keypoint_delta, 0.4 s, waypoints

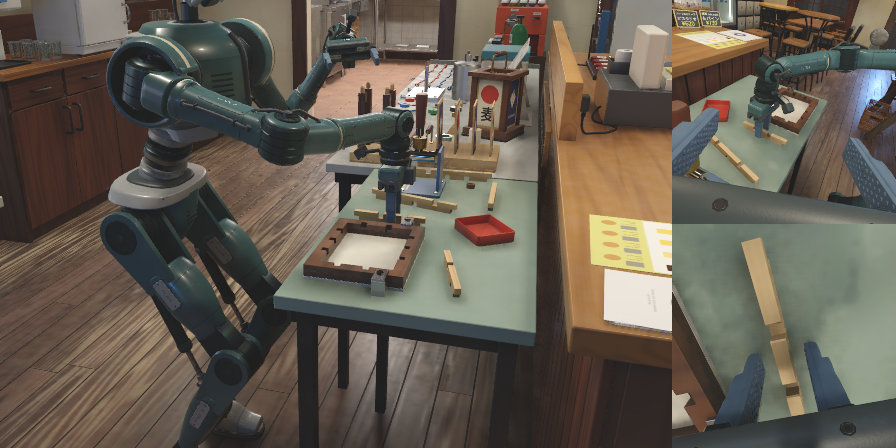R 130 529 1376, 1 100 -1, 31 1 95, 36. L 44 243 1711, 13 21 -97, -99 8 -11, 110. Base. Camera 552, 0 37 93, 100 0 0

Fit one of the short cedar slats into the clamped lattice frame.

R500505500500500501499500501
